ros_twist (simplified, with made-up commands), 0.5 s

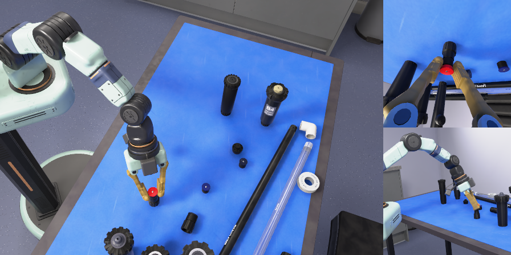R 239 -394 59, -5 -42 -91, 99 -11 0, 18. Camera 149 -726 828, 27 50 -82, 91 -42 5

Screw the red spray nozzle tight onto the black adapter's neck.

twist: {linear: {x: -0.001, y: 0.000, z: 0.002}, angular: {x: 0.00, y: 0.00, z: -0.89}}
gripper: {position: 0.000}
